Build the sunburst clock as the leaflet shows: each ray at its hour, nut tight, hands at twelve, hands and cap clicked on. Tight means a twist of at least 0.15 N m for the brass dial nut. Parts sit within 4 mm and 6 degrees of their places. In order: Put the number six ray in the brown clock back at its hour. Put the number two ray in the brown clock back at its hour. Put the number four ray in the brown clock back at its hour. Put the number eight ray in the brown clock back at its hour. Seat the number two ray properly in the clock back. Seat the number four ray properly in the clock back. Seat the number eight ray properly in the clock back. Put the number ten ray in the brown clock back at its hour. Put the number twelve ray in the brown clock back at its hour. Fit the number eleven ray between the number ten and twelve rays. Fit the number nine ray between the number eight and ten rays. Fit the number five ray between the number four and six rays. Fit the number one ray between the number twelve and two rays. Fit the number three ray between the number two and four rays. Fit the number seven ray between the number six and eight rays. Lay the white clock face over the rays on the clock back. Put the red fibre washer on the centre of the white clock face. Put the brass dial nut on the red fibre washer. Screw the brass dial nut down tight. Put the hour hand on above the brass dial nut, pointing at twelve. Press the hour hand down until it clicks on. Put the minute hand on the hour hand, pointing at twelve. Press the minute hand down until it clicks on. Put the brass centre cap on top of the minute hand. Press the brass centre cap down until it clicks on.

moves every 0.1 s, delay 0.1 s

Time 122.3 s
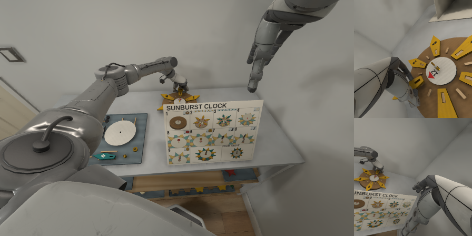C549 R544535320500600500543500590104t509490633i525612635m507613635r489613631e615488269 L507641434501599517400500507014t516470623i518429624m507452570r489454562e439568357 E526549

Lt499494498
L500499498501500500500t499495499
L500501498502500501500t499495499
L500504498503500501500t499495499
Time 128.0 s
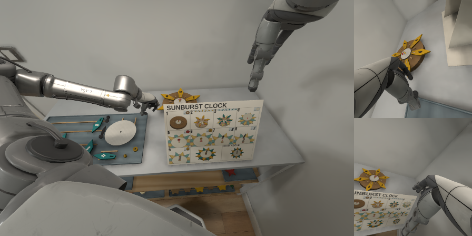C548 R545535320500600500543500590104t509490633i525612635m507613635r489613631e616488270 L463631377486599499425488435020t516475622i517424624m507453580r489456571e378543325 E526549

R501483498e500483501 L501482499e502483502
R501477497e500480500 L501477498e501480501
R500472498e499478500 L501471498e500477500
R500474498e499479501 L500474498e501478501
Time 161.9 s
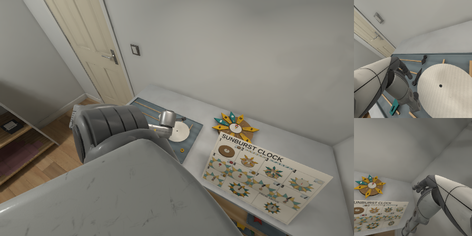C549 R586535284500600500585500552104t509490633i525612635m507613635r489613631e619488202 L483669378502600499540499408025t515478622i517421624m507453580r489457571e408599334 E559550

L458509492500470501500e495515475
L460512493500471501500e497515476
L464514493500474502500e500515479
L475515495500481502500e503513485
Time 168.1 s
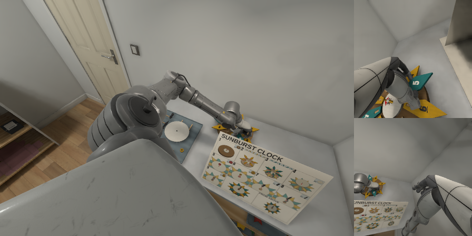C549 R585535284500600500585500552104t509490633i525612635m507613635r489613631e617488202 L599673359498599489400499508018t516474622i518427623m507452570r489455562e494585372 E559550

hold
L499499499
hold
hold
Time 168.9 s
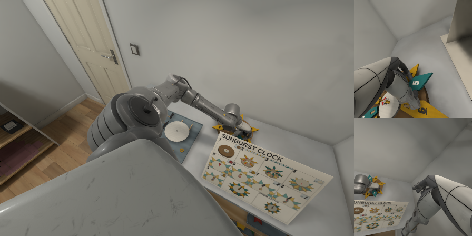C549 R585535284500600500585500552104t509490633i525612635m507613635r489613631e618488202 L600677359498599490400498507018t516474622i518427623m507452570r489455562e497587371 E559550

L499508498500500500500
L499508498
L499505499
Lt500495499i500503500
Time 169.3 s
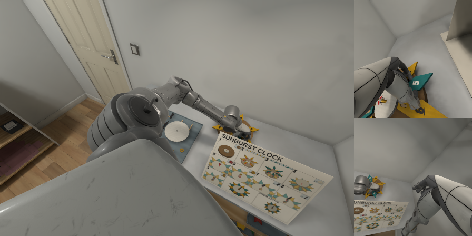C549 R585535284500600500585500552104t509490633i525612635m507613635r489613631e618488202 L600680359497599489400498507018t516474622i518427623m507452570r489455562e498589369 E559550

hold
hold
hold
hold
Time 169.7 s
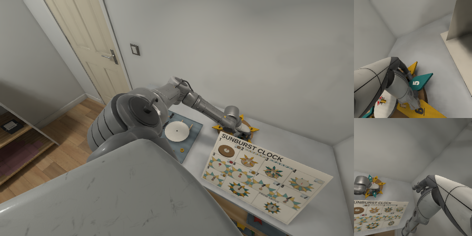C549 R585535284500600500585500552104t509490633i525612635m507613635r489613631e618488203 L600680359498599489400498507018t516474622i518427623m507452570r489455562e498589370 E559550

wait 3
Lt500496499
Lt500499500i500501500
Lt500501500i500499500
hold
Lt500501500i500498500
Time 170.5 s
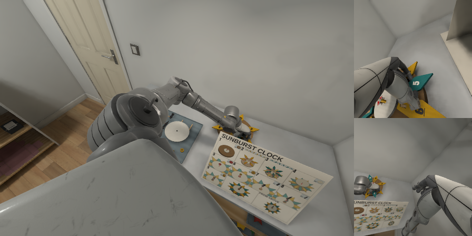C549 R585535284500600500585500552104t509490633i525612635m507613635r489613631e618488203 L600680359498599489400498507019t516475622i518427623m507452570r489455562e498589370 E559550

Lt500501500
Lt499504500i499495500
Lt499505500i499494501
Lt499505501i499494501
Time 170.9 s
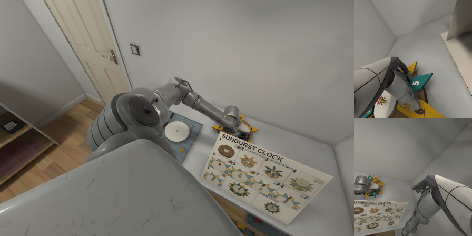C549 R585535284500600500585500552104t509490633i525612635m507613635r489613631e618488203 L600680359497599489400498506020t516475621i518426623m507452570r489455562e498589370 E559550

Lt499505500i499494501
L498501499t499505501
L498499499t499506501i499494502
L499496499i499494502
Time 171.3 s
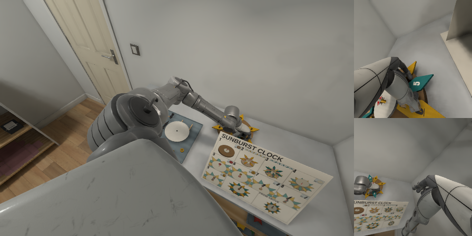C549 R585535284500600500585500552104t509490633i525612635m507613635r489613631e618488203 L600680359497599489400498507024t515478621i517423623m507452570r489455562e498589370 E559550

L498488500
L495479502500498500500
L484469511500493500500t500498500i500500499m500501503r500501502
L471465521500487500500t501496500i501502499m500501506r500501505
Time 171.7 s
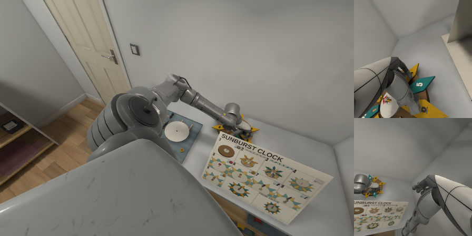C549 R585535284500600500585500552104t509490633i525612635m507613635r489613631e617488202 L598674360497599489400498504031t514482622i516418624m507452570r489455562e495587371 E559550

L460470530501483500500m500501507r500501506
L454479535501480500500i500502500m500500506r500501506
L452486537500478500500m500500504r500501504
L451490538500477500500r500500503
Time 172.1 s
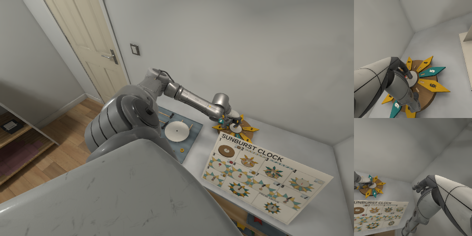C549 R585535284500600500585500553104t509490633i525612635m507613635r489613631e618488202 L581662374500600490403498477026t515478622i517420624m507453578r489456569e476582375 E559550

L449492537501476501500m500500502e457490498
L449493536501475501500r500500501
L449494536501475501500
L447495536502474501500
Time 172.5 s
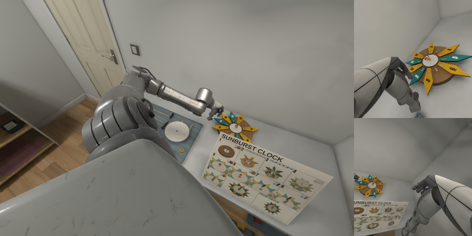C549 R586535284500600500585500552104t509490633i525612635m507613635r489613631e618488202 L560659391503600492417498444025t515478622i517421624m507453580r489456571e456578374 E559550

L446496534502474501500
L445497532501473501500
L444498531501472501500e474488493
L443499528501472501500e477486494
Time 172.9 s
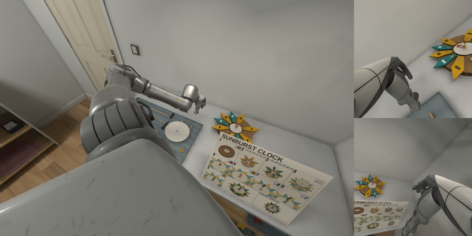C549 R586535284500600500585500552104t509490633i525612635m507613635r489613631e618488202 L537658406505600494446498416025t515478622i517421624m507453580r489457571e440574370 E559550

L441500524501472501500
L440501520501472502500
L438501516501473502500
L437502511501474502500
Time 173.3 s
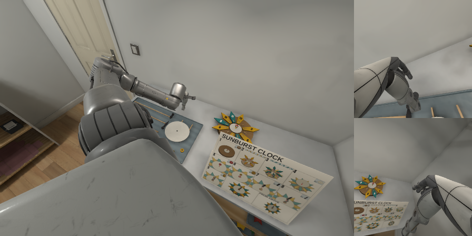C549 R586535283500600500585500552104t509490633i525612635m507613635r489613631e618488202 L511658416506600498485498401025t515478622i517421624m507453580r489457571e430568367 E559550

L436503506500474502500
L436505502500475502500e483483492
L435505499500477502500e485480493
L435505496500478502500e485482492
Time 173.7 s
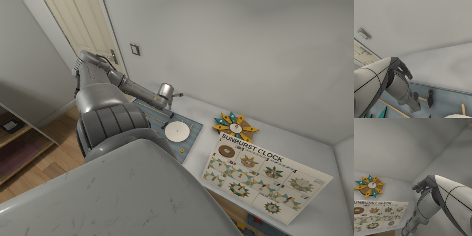C549 R586535284500600500585500552104t509490633i525612635m507613635r489613631e619488202 L484660419505600500522498402025t515478622i517421624m507453580r489457571e421560363 E559550

L436506492500478502500e488484493
L436507490500479502500
L436507488500480502500
L437508486499481501500
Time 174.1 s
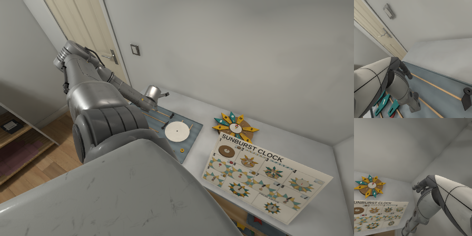C549 R586535284500600500585500552104t509490633i525612635m507613635r489613631e619488202 L457663416503600501551499414025t515478622i517421624m507453580r489457571e415551360 E559550

L438509486499482501500
L438510485500482502500e492494493
L439512484500482502500e491498492
L441514484499483501500
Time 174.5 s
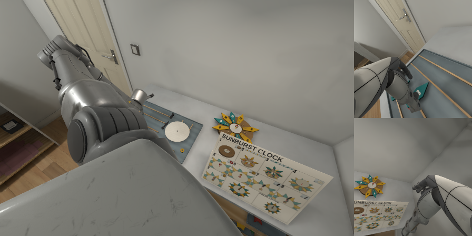C549 R586535284500600500585500552104t509490633i525612635m507613635r489613631e619488202 L430668410502600501573499432025t515478622i517421624m507453580r489457571e410546356 E559550

L446518484499485501500
L453520485500487501500
L468520489500491501500
L483517493500496501500
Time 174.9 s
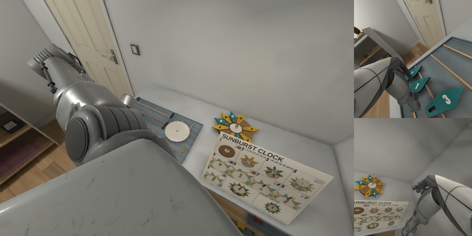C549 R586535284500600500585500552104t509490633i525612635m507613635r489613631e619488202 L408676404502600500586499449025t515478622i517421624m507453580r489457571e404550350 E559550

L495510497
hold
hold
hold
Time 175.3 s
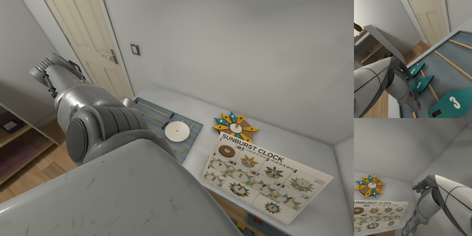C549 R586535284500600500585500552104t509490633i525612635m507613635r489613631e619488202 L406680403501600500587499450025t515478622i517421624m507453580r489457571e402556348 E559550

L499504498
L498510499501499501500
L498511499
L500509499
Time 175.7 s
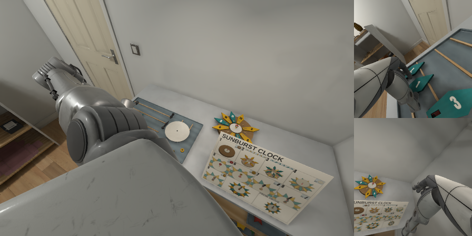C549 R586535284500600500585500552104t509490633i525612635m507613635r489613631e619488202 L405683404500600500587500451025t515478622i517421624m507453580r489457571e402559347 E559550

hold
hold
hold
L500499498
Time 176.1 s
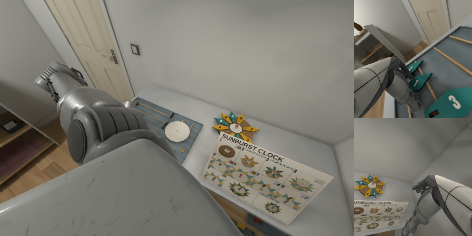C549 R586535284500600500585500552104t509490633i525612635m507613635r489613631e619488202 L405685404500600500587500451025t515478622i517421624m507453580r489457571e402562346 E559550

Lt500498500i500502500
Lt501495500i501505500
hold
Lt501495500i501505500
Lt500500499i500501500
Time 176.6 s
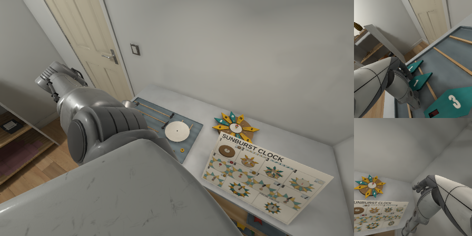C549 R586535284500600500585500552104t509490633i525612635m507613635r489613631e619488202 L405685404500600500587500451020t516475622i517425624m507453580r489457571e402562346 E559550

Lt500497499i500503499m500500499r500500499
L500497499t500496499i500504498m500500496r500500497
L500489499e502488504
L502479500t500496500i501504499m500500496r500500497e504477508
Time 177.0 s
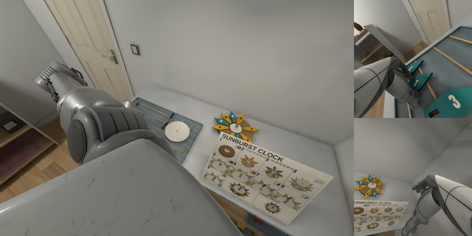C549 R586535284500600500585500552104t509490633i525612635m507613635r489613631e619488202 L405685404500600500587500451018t516474622i517426623m507453579r489456570e402562346 E559550

L515469503m500500497r500500497e509469513
L531464506t500495499m500500497r500500497
L545470509501500500500t500495499i500505499m500500497r500500497
L555481511501500499500t500495499m500500497r500499497
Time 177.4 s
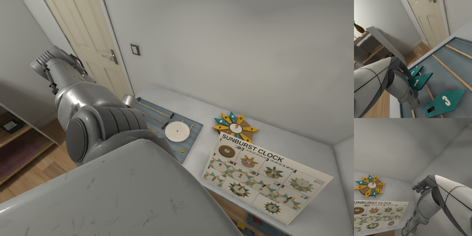C549 R586535284500600500585500552104t509490633i525612635m507613635r489613631e619488202 L412673405500600501587501451018t516473622i518426623m507453574r489456566e406550352 E559550

L559488513t500495499m500500497
L559492514500501499500
L560494513501501499500t500495499m500499498r500499499e519527513
L560494512501501499500e521530513
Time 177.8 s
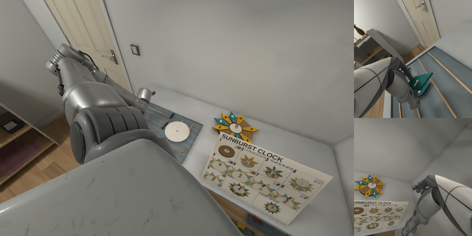C549 R586536284500600500585500552104t509490633i525612635m507613635r489613631e619488202 L437668411501600502587500451018t516473622i517426623m507453571r489455563e411554357 E559550

L560494513501502499500e523534512
L559494512e526535511
L556498512501502499500e529536510
L549504510502502499500e529535508
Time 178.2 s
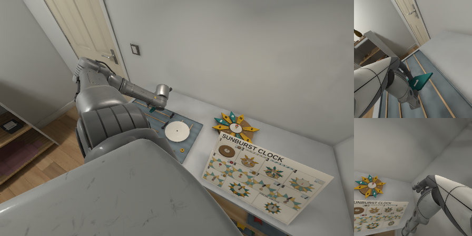C549 R586535284500600500585500552104t509490633i525612635m507613635r489613631e619488202 L463665417502600503586500449018t516473622i517426623m507452569r489455562e421567362 E559550

L532511506e523529504
L515513502
L504509499
hold
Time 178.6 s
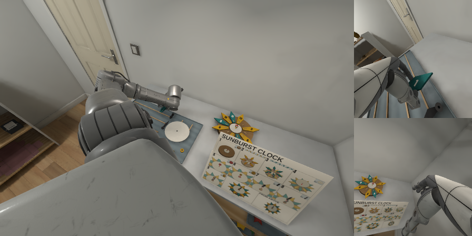C549 R586535283500600500585500552104t509490633i525612635m507613635r489613631e618488202 L478670421502600504585500448018t516473622i517426623m507452569r489455562e430579364 E559550

hold
hold
B500500499
B498502492
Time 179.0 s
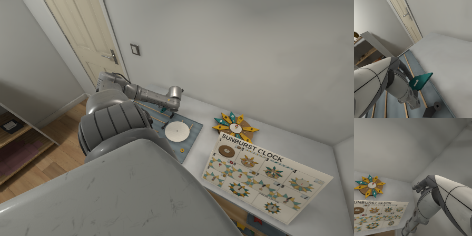C549 R586535283500600500585500552104t509490633i525612635m507613635r489613631e619488202 L478670421503600505585500448018t516473622i517426623m507452569r489455562e431580364 E559550

B494506480
L499498499 B490511466
B487514453
B485517442
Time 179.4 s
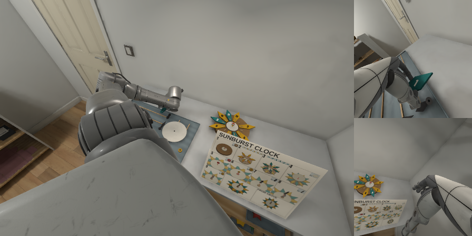C549 R585536284500600500585500552104t509490633i525612635m507613635r489613631e617488202 L478670421503600505585500448018t516473622i517426623m507452569r489455562e430580364 E559550

B483520435
B481522430
B481522428
B481521429
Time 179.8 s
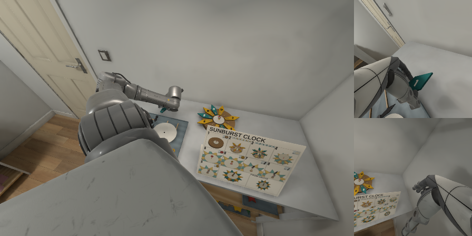C549 R586535284500600500585500552104t509490633i525612635m507613635r489613631e618488202 L478670421503600505585500448018t516473622i517426623m507452569r489455562e431580364 E559550

B482520434
B484517442
B487514452
B491511464
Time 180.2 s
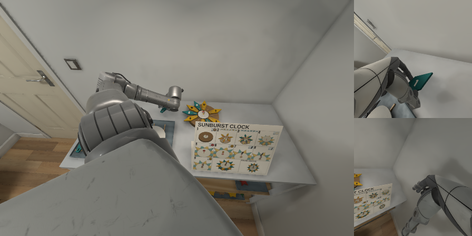C549 R586535284500600500585500552104t509490633i525612635m507613635r489613631e619488202 L478670421503600505585500448018t516473622i517426623m507452569r489455562e431580364 E559550

B494507478
hold
hold
hold
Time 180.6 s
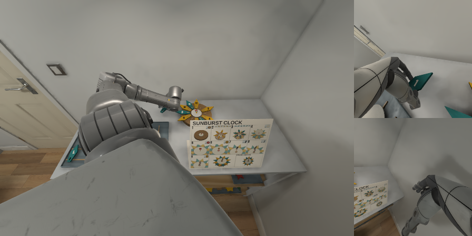C549 R586535284500600500585500552104t509490633i525612635m507613635r489613631e619488202 L479671421502600505585500448018t516473622i517426623m507452569r489455562e431580364 E559550

Lt500495499r500499499
Lt500495499
Lt500495499
Lt500495499
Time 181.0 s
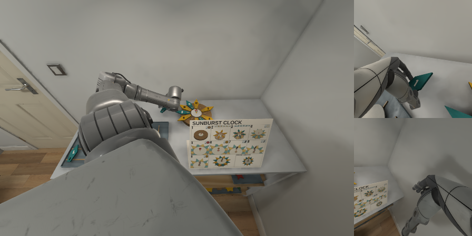C549 R586535283500600500585500552104t509490633i525612635m507613635r489613631e618488202 L478670421503600505585500448018t516473622i517426623m507452569r489454562e431580364 E559550

Lt500495499
Lt500495499
Lt500495499
L501496499t500495499
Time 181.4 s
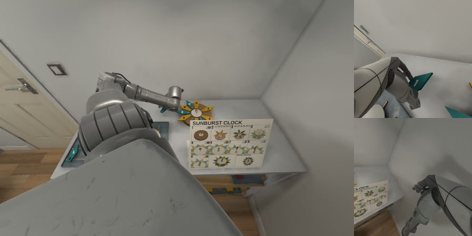C549 R586535284500600500585500552104t509490633i525612635m507613635r489613631e619488202 L478670421503600505585500448018t516473622i517426623m507452569r489454562e431580364 E559550

L507489500t500495499
L515480502t499495499
L526467505t499495499
L535457507501500500500t499495499
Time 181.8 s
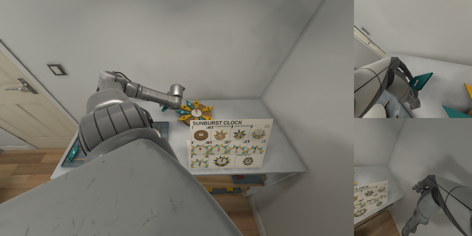C549 R586535284500600500585500552104t509490633i525612635m507613635r489613631e619488202 L482666422503600505585500448018t516473622i517426623m507452569r489454562e432579365 E559550

L540453508t499495499
L544456508500500499500t499495499e530496514
L550465510501500499500t499495499e540503514
L555477511501501499500t499495499e549512512
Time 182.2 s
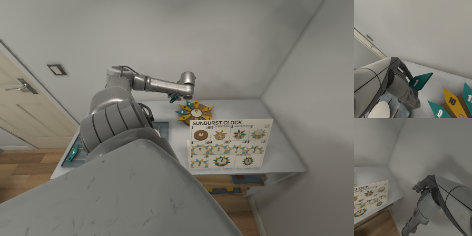C549 R586535283500600500585500552104t509490633i525612635m507613635r489613631e618488202 L499648426503600506585500448018t516473622i517426623m507452569r489454562e441576370 E559550

L559492512t499495499e557518508
L559506512501501499500t499495499e561520504
L558517512502502499500t499495499
L554525511t499495499
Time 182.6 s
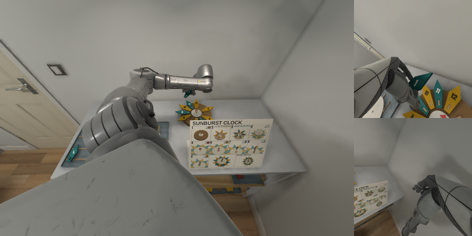C549 R586535284500600500585500552104t509490633i525612635m507613635r489613631e618488202 L524644432504600506585500447018t516473622i517426623m507452569r489454562e465582374 E559550

L549534509502502499500t499495499i501505498
L542541507503502499500t499495499
L530547505503502499500t499495499
L519547503t499495499i501505499
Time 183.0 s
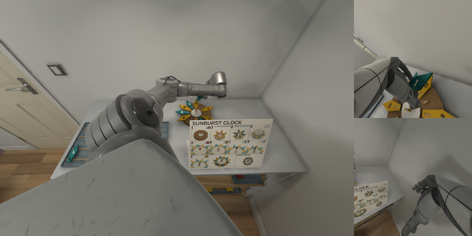C549 R585535283500600500585500552104t509490633i525612635m507613635r489613631e618488202 L545658437505600507583500445018t516473622i518427623m507452569r489454562e491591370 E559550

L509537500t499495499
L502524498t499495499
L498511498t499495499
Lt499495499
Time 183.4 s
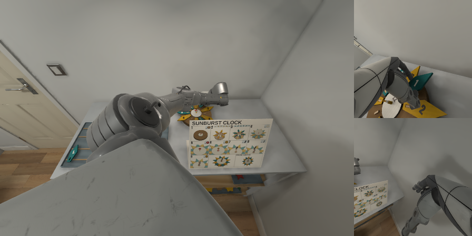C549 R585535283500600500585500552104t509490633i525612635m507613635r489613631e617488202 L551674438505600508583500444018t516473622i518426623m507452569r489454562e506597362 E559550

Lt499495499
Lt499495499
Lt499495499
Lt499495499
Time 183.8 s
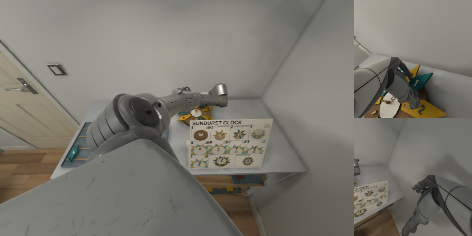C549 R585535283500600500585500552104t509490633i525612635m507613635r489613631e618488202 L551675438506599509583500444018t516473622i518426623m507452569r489454562e506597362 E559550

L498501498499498500500t499495499
L497504498498496500500t499495499
L498505497499496500500t499495499
L499507497t499495499
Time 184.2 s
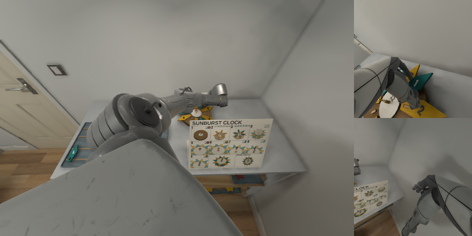C549 R585535283500600500585500552104t509490633i525612635m507613635r489613631e618488202 L551677439505600507584499446018t516473622i518426623m507452569r489454562e509597361 E559550

L499507498t499495499
L499507497t499495499
L498504497500500500500t499495499
Lt499495499
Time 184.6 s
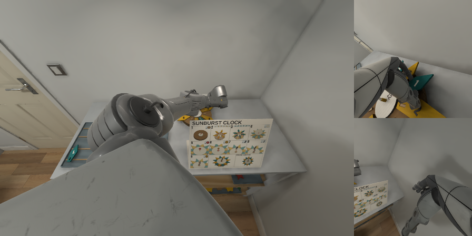C549 R585535283500600500585500552104t509490633i525612635m507613635r489613631e618488202 L551681439505600507585499448018t516473622i518427623m507452569r489454562e515598358 E559550

Lt499495499
Lt499495499
Lt499495499
Lt499495499
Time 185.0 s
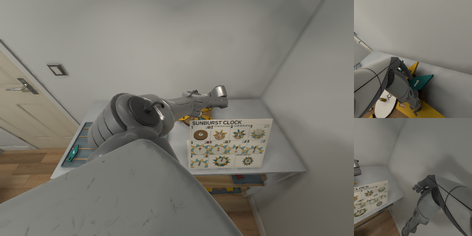C549 R585535284500600500585500552104t509490633i525612635m507613635r489613631e618488203 L551681439505600507585499448018t516473622i518427623m507452569r489454562e516598357 E559550

Lt499495499
L499502496t499495499
L500502495t499495500
Lt499495500
L499502497t499495500
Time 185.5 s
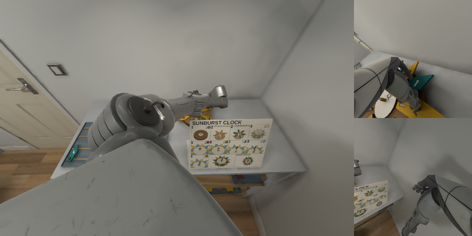C549 R585535284500600500585500552104t509490633i525612635m507613635r489613631e618488203 L551681439505600507585499448018t516473622i518426623m507452569r489454562e517598357 E559550

L498502498t499496499
L497501497t499495499
L496501497t499495499
L495501497t499495499
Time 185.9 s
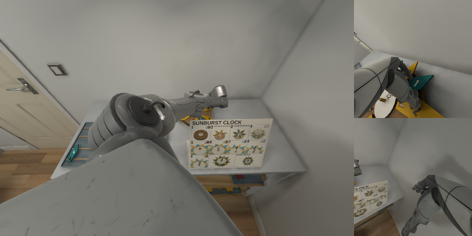C549 R585535284500600500585500552104t509490633i525612635m507613635r489613631e618488203 L551681440506600507585499448018t516473622i518427623m507452569r489454562e518598357 E559550

Lt499495499
L496501494t499495499
L497501494t499494499
L499501494t500495499i500504499
